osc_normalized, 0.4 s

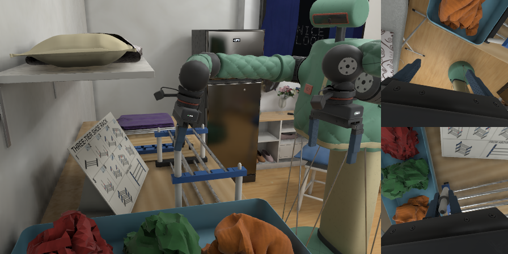R 860 316 266, 25 -2 -97, -5 -100 1, 20. L 529 562 305, 0 0 -100, 13 -99 0, 110. Base. Camera 1060 1151 590, -27 -92 -30, -96 28 -1

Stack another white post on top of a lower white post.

[0.005, 0.001, -0.004, -0.003, -0.001, 0.000, 0.18, 0.000, 0.000, 0.000, 0.000, 0.000, 0.000, -1.00, 0.000, 0.000, 0.000]
